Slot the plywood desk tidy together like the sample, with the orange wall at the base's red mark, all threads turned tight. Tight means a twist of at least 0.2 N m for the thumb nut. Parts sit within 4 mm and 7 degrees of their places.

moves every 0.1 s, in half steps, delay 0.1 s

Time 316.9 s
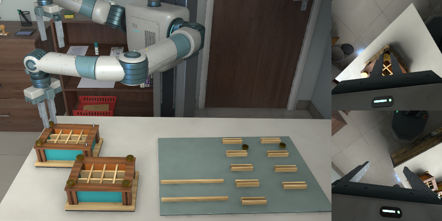C532 R379626601500600500577500436128e344580675 L394677511500600501571500570025e480612503

L504498500500634500500
L504498500500634500500
L504498500500634500500
L504498500500634500500
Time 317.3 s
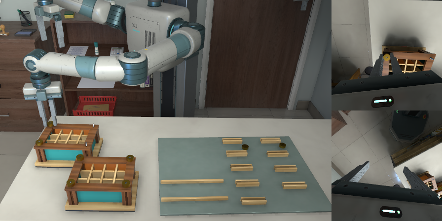C532 R379626601500600500577500436128e344580675 L395677511500600501600500496025e480612503

L504498500500634500500
L504498500500634500500
L503498501500496500500
hold
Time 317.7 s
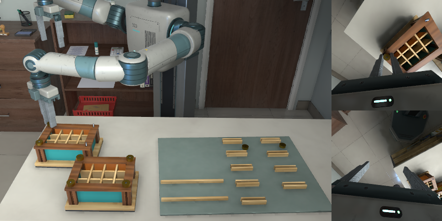C532 R379626601500600500577500436128e344580675 L395677511501600501567500426025e480612503

hold
hold
hold
L503498501500542500500
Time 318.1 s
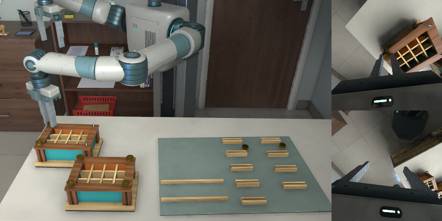C532 R379626601500600500577500436128e344580675 L395677511501600501586500449024e480612503

L503498501499580503500
L503498501499576503500
L503498501500544500500
L503498501500516500500
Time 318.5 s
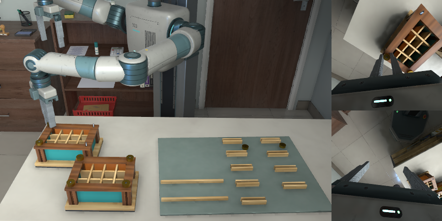C532 R379626601500600500577500436128e344580675 L395677511500600500563500422024e480612503

hold
hold
L503498501500502500511
hold
